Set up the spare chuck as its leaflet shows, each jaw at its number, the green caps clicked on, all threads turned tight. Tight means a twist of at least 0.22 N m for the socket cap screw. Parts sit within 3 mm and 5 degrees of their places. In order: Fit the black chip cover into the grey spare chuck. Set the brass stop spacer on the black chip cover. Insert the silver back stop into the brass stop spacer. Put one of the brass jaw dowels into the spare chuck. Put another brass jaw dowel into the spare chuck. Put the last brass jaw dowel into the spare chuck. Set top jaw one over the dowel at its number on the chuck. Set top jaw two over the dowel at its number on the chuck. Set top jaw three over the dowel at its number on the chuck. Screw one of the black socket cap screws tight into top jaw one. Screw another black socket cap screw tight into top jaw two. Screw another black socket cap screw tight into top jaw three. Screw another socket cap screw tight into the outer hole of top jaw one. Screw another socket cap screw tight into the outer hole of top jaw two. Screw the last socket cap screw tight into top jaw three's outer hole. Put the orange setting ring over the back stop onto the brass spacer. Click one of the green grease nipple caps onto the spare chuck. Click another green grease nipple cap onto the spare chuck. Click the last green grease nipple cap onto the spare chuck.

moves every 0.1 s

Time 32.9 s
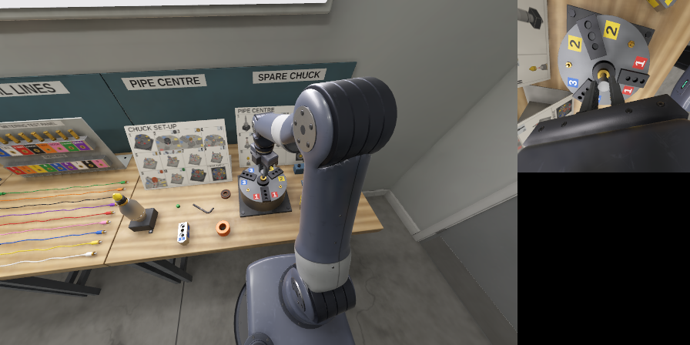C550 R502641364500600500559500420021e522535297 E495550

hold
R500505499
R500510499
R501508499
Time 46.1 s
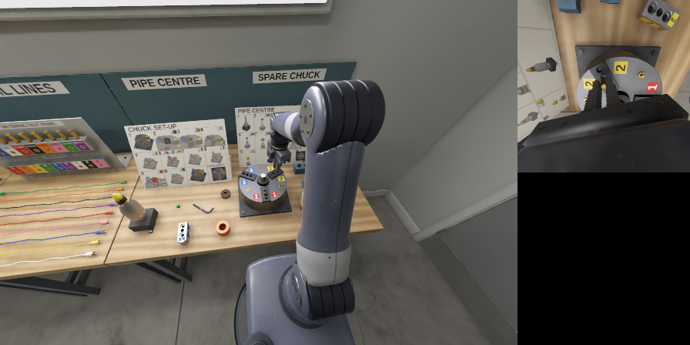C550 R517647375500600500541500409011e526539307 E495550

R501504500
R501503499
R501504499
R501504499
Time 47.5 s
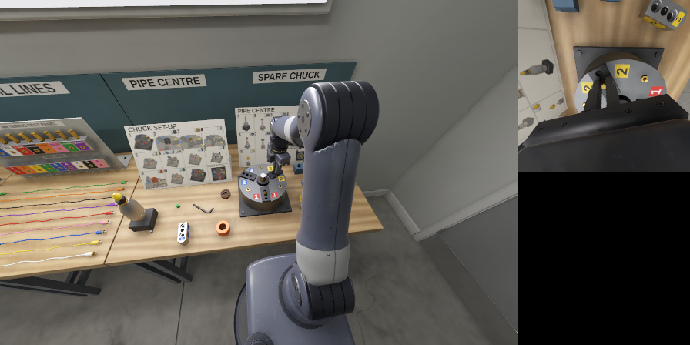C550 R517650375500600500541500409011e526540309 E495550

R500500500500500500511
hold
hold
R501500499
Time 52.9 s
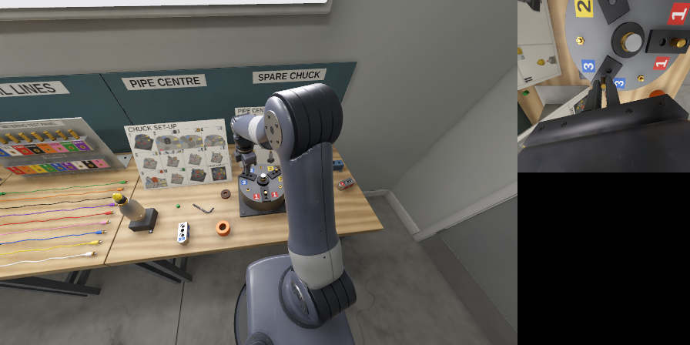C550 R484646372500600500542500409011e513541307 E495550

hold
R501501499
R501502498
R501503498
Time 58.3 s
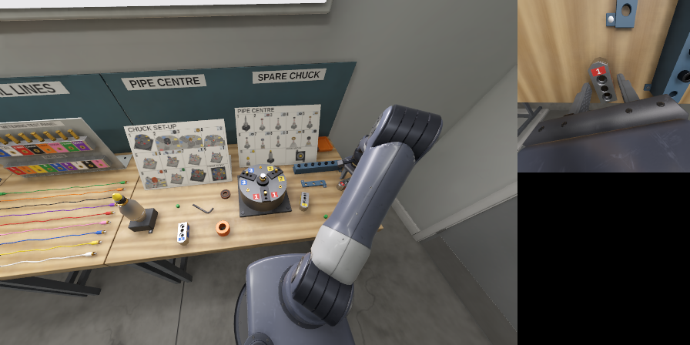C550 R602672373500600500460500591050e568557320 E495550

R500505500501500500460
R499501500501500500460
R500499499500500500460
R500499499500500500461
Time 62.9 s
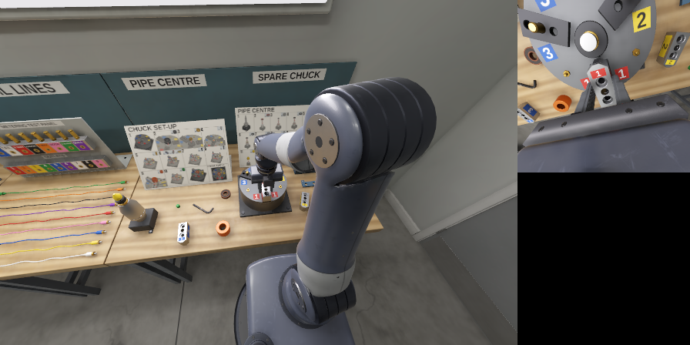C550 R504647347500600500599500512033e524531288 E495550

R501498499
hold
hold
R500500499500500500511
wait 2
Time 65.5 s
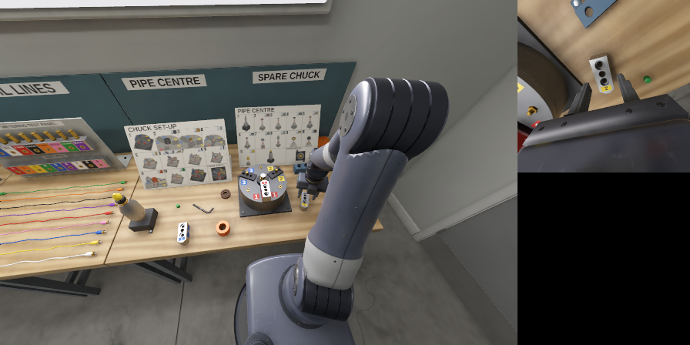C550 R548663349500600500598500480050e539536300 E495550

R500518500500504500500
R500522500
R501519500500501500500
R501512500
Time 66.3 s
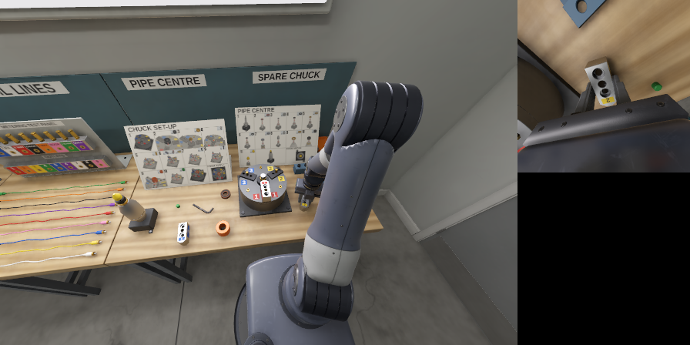C550 R548673349500600500597500476033e541540309 E495550

R500500500
hold
R500498500
R499489501500503500500
R497477503500507500500
R490463508501512500500
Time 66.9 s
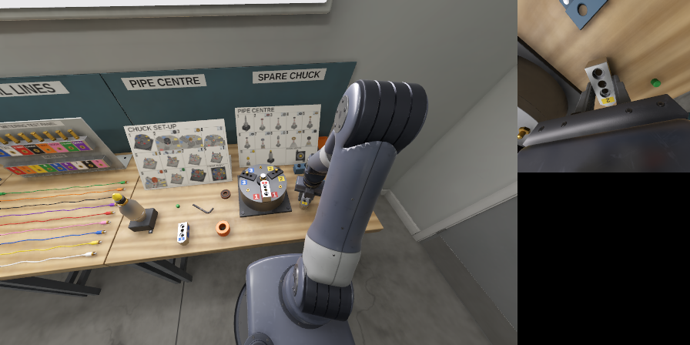C550 R548669350500600500596500472033e540538305 E495550

R483453514500516500500
R476452519500518500500
R471456524500520500500
R466463527500520500500
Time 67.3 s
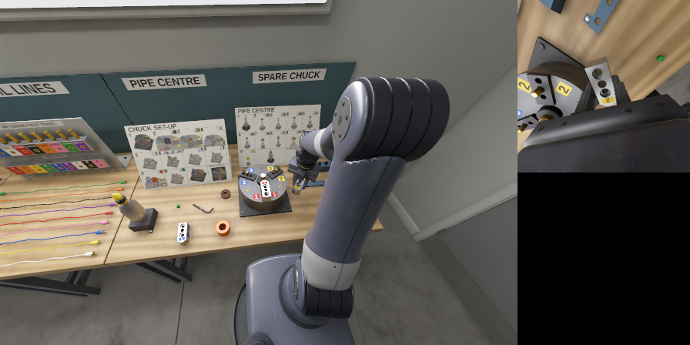C550 R538650358500600500585499447033e534534296 E495550

R462468529501519500500
R460477529501518500500
R461486528500518500500
R470496521500514500500
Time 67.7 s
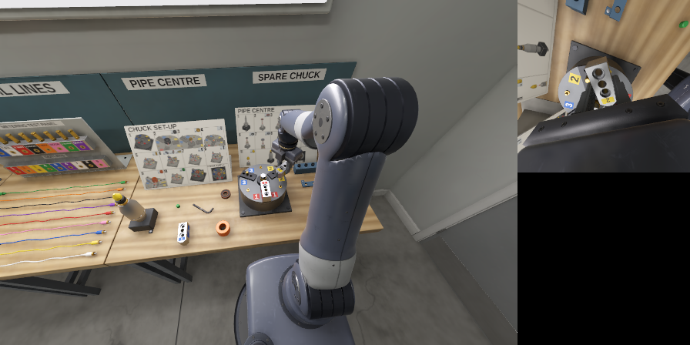C550 R521640370501600499567499426033e528535300 E495550

R480502514501509501500
R490502507501505501500
hold
hold
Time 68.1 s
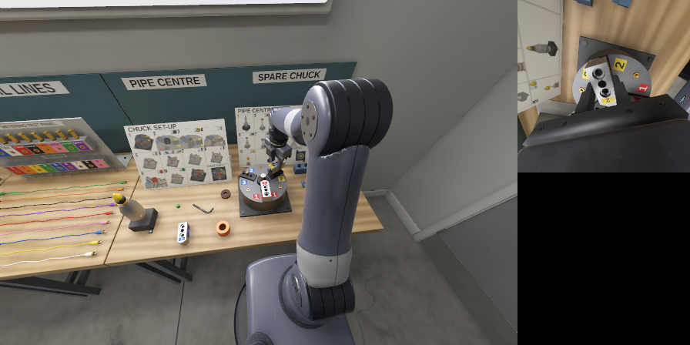C550 R515641374500600500560500420033e526537303 E495550

hold
hold
hold
R502497498
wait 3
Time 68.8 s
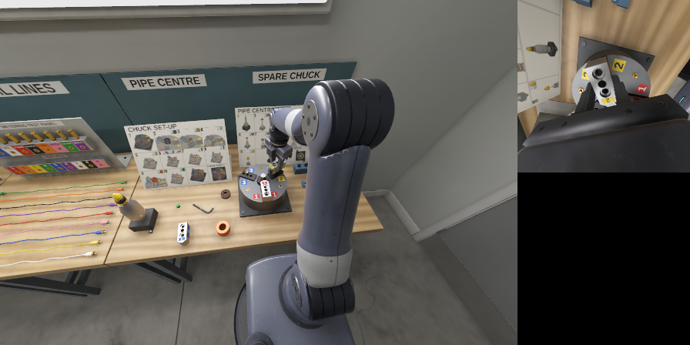C550 R515641374500600500560500420033e526537303 E495550

R500500499
R500502499
R501502499
R501501499
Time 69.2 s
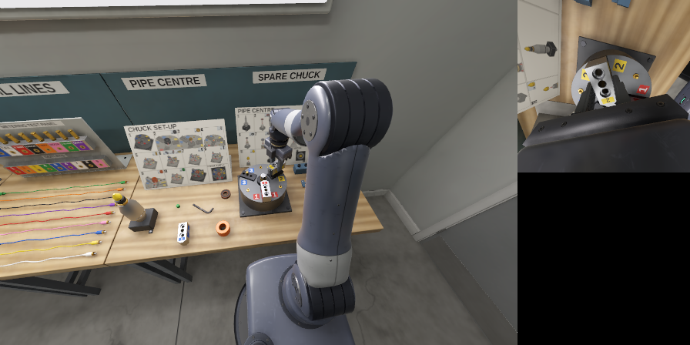C550 R515642374500600500560500420033e526537303 E495550

R501502499
R500502499
R501501499
hold
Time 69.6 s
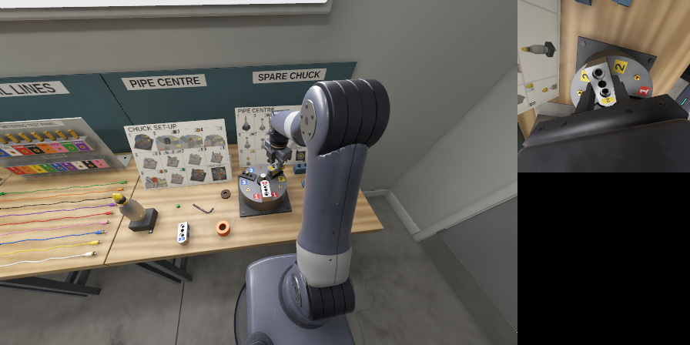C550 R515644374500600500560500420033e526538304 E495550

hold
hold
hold
R500503499
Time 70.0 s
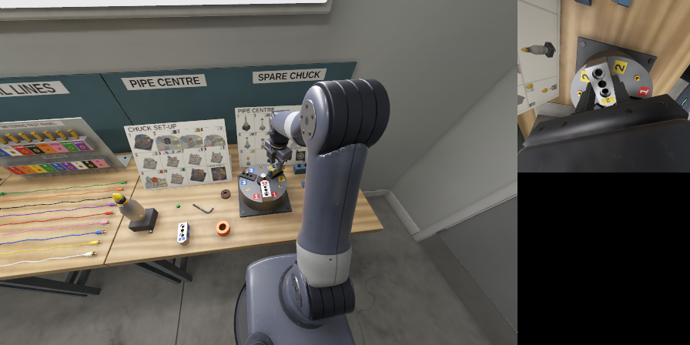C550 R516644374500600500560500420033e526538304 E495550

R500508499
R501507499
R501502500
hold
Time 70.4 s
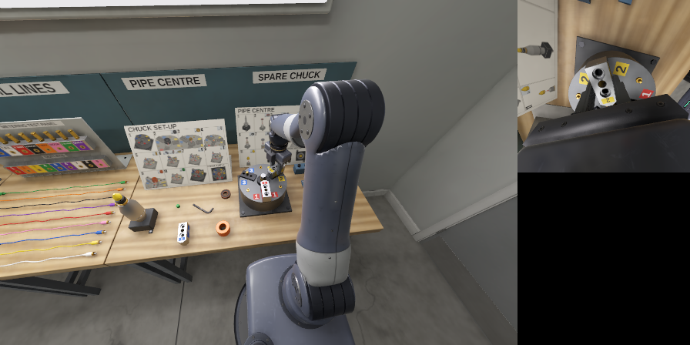C550 R515647374500600500560500420033e526539306 E495550

hold
R501500499500500500511
hold
hold
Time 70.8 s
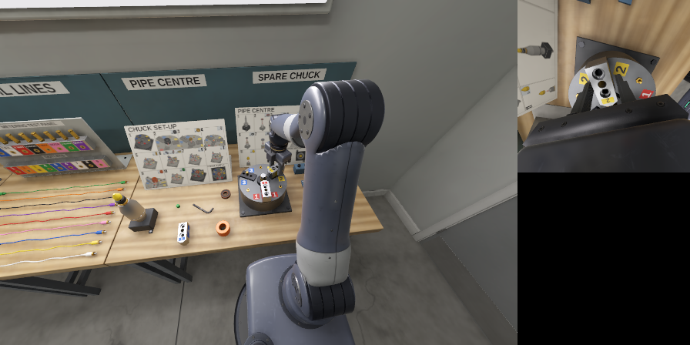C550 R515648374500600500560500420044e526539306 E495550

hold
R500494499
R500483499
R495479496500499500506
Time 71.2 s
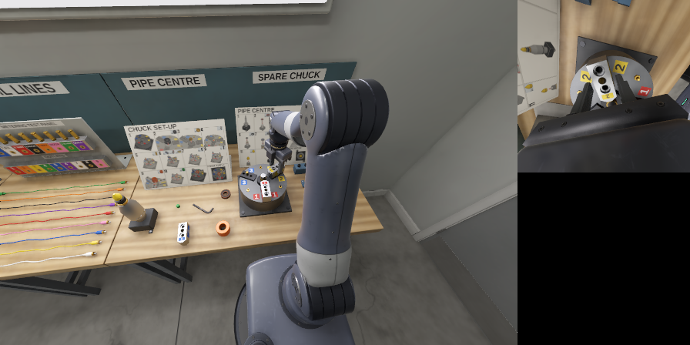C550 R515643374500600500560500420044e526538305 E495550

R486482489500497500500
R471489479500492500500
R457494469500486500500
R449499464500482500500
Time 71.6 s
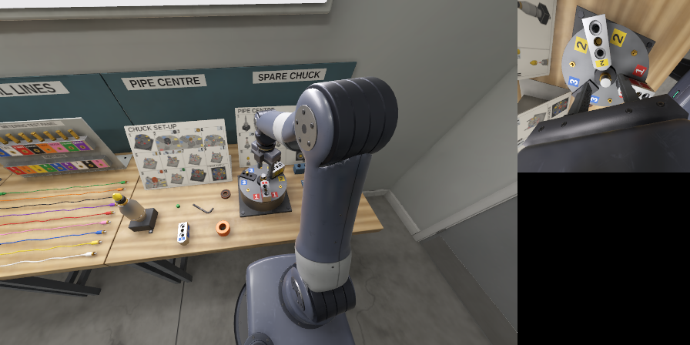C550 R500639364500600500572500430050e523535297 E495550

R445502462500481500500
R444505462500480500500
R445508462499480501500
R446510463499480501500
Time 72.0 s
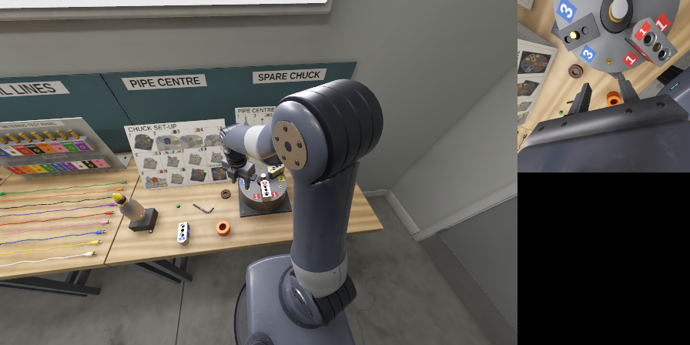C550 R476642347501600500589499454050e515533291 E495550

R445511463500480501500
R446513463500480501500
R445515463500480501500
R446517465499481500500
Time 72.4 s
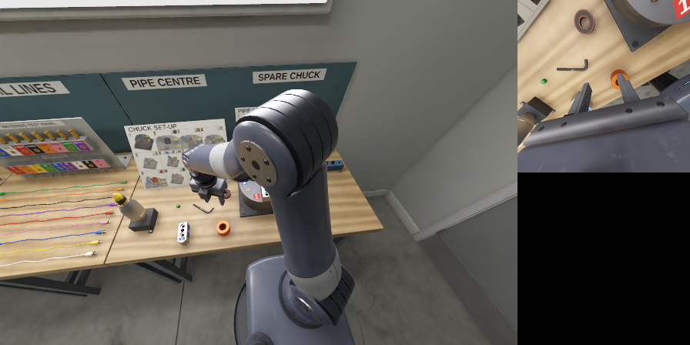C550 R452648332501600501598500483050e505536288 E495550

R445519465499480500500
R446521466500480501500
R447524466500480501500
R455524471499483501500
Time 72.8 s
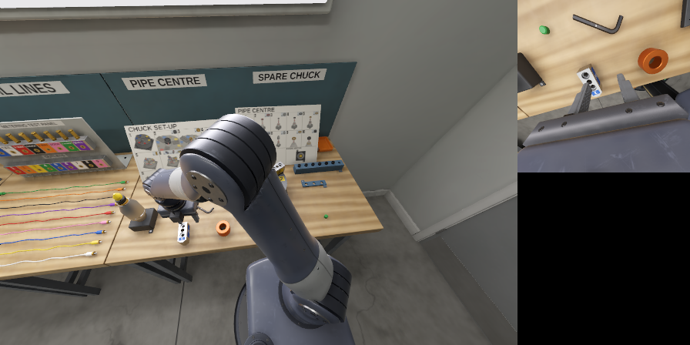C550 R429658317501600500599499512050e488543287 E495550

R469520481499487501500
R483514490500492501500
R494506496
R499501499
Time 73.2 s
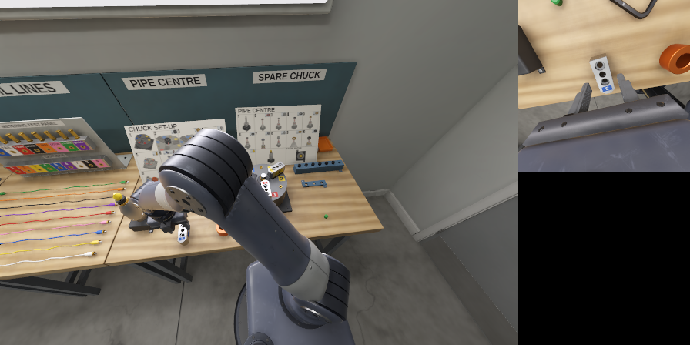C550 R423663313501600500598499522050e481548286 E495550

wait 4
R501499501
hold
hold
R501500500
hold
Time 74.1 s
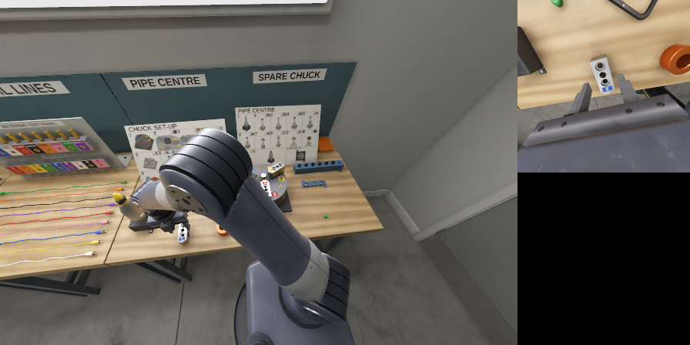C550 R423663313500600500598500522050e481548287 E495550

R501501500
R501509499
R501518498500501500500
R501521498
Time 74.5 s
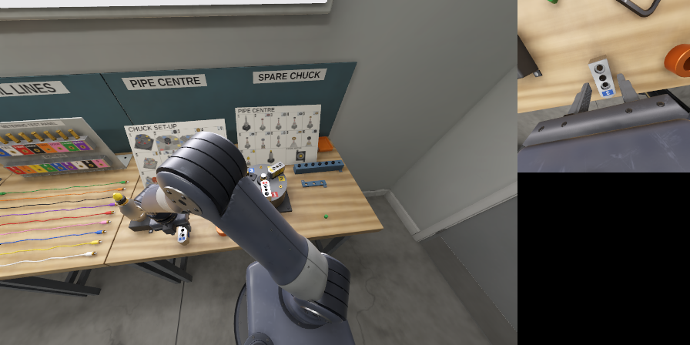C550 R423668313500600500598500521050e479549287 E495550

R501519499
R501512499
R501505500500500501460
R501501500500500501460
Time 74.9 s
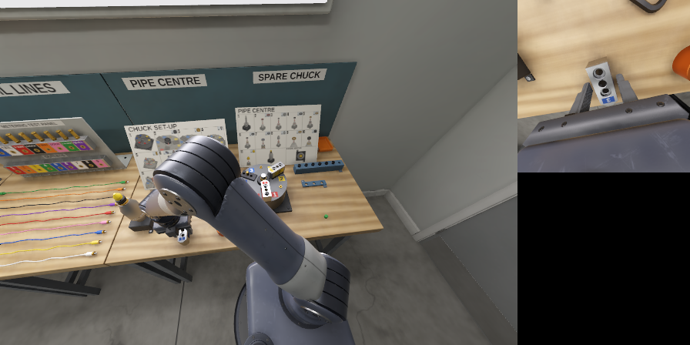C550 R423673313500600500598500521043e476552289 E495550

R501500500500500500460
R501499499500500500462
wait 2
R501497500
R505487503500497500500
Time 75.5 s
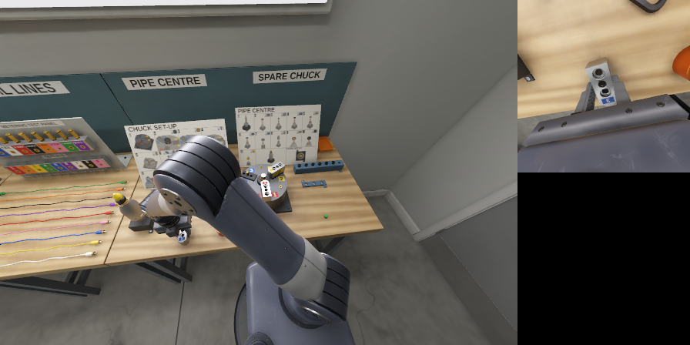C550 R423673312500600500598500521033e476552288 E495550

R510475508500493500500
R522466519500488500500
R535463529500484500500
R542466535500483500500
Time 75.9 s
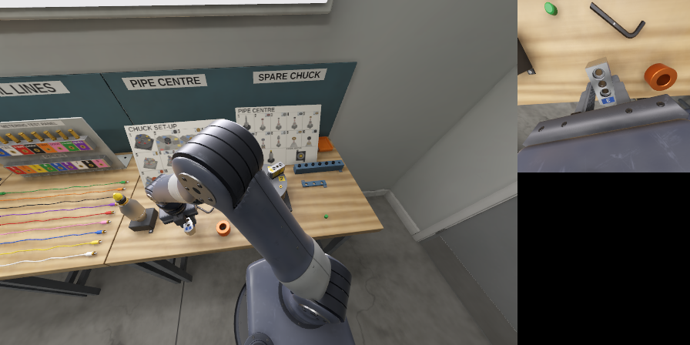C550 R432661320500600500593500537033e487545289 E495550

R545470538500482500500
R545475539500481500500
R545477540500481500500
R546478542500481500500
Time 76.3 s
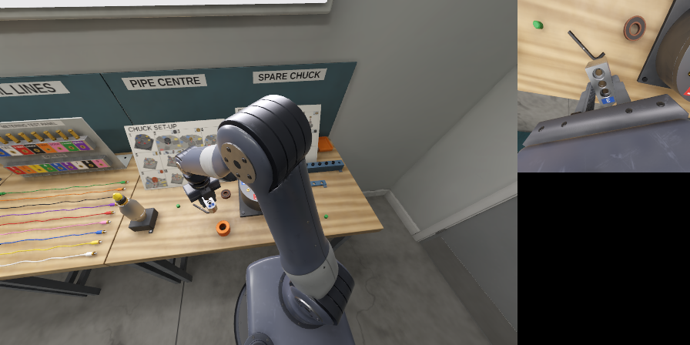C550 R451650337500600500579500561033e500539292 E495550

R547479543500481500500
R546481543501481500500
R546482543501481500500
R546485542500482500500
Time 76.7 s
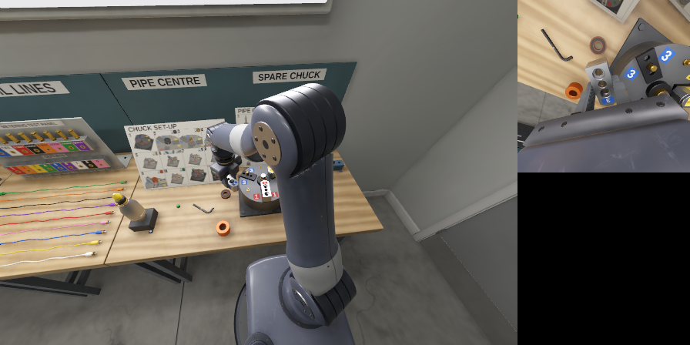C550 R468643353500600500561500579033e510537297 E495550

R544488541500483500500
R534496533501486500500
R523502522501490500500
R511502511
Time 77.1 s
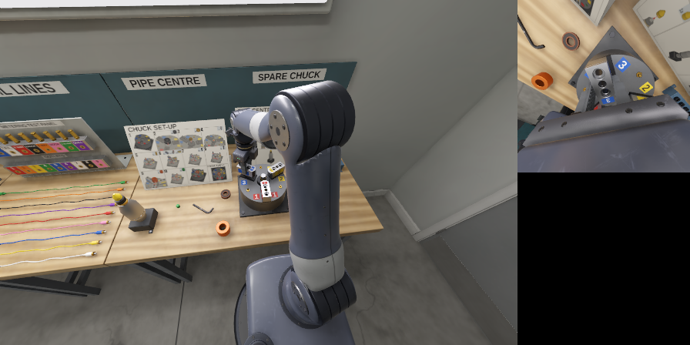C550 R485641370500600500540500591033e515539303 E495550

R504499503
hold
hold
hold
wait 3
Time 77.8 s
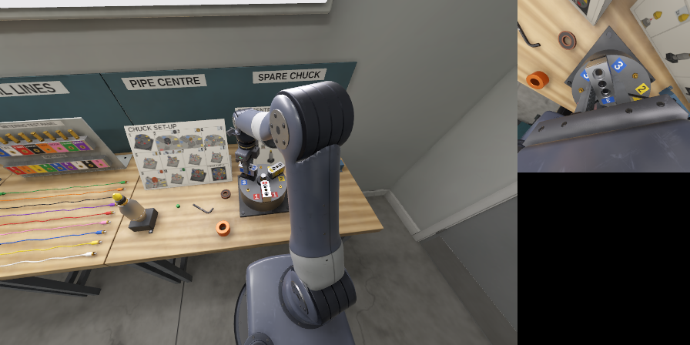C550 R486641371500600500540500592033e515539304 E495550

R501497498500499500500
hold
hold
hold
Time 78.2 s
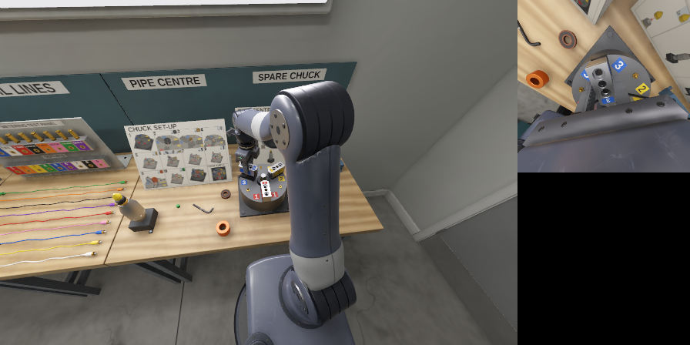C550 R486641370500600500539500592033e515539303 E495550

R500499500
R500501500500501500500
R501501499
R501501499
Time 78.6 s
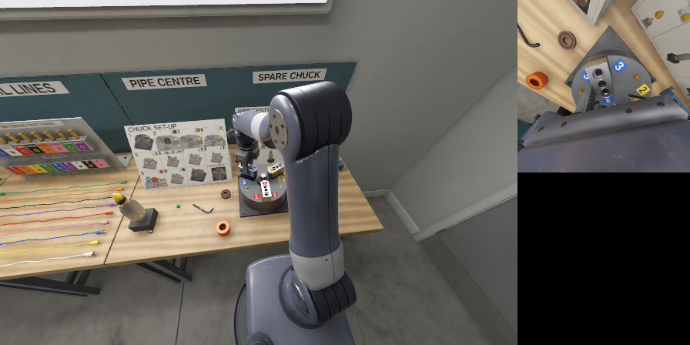C550 R486642370500600500540500592033e515539304 E495550

R501501499
R501502499
hold
R501499499
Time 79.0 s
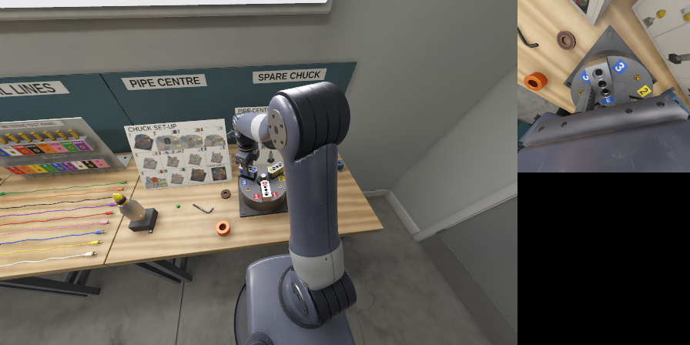C550 R486644370500600500540500592033e514540305 E495550

hold
hold
R501503499
R501508499
R501507499
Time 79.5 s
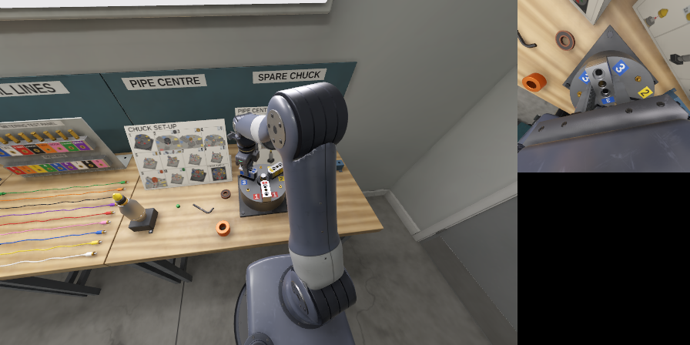C550 R486646370500600500540500592033e514540306 E495550

R501502499
hold
R501498499
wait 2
R501500499500500500511
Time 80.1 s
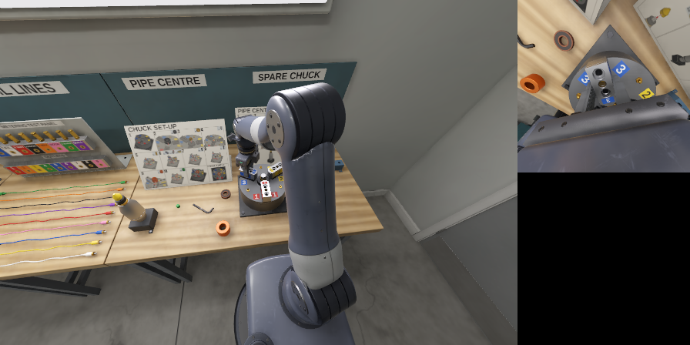C550 R486647370500600500540500592033e514541306 E495550

hold
hold
hold
R501494499
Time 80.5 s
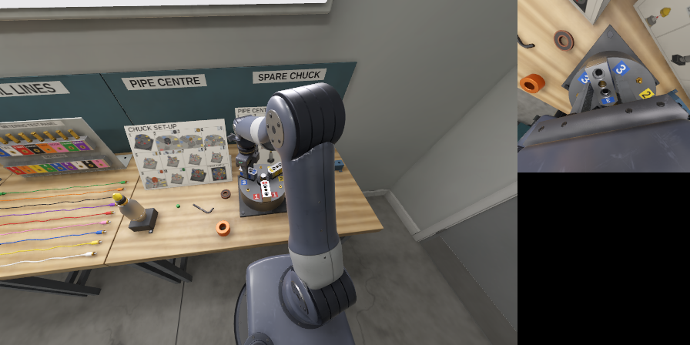C550 R486647370500600500540500592044e514541306 E495550

R501483499
R506478502500505500484
R515481506500515500500
R528486512500527500500
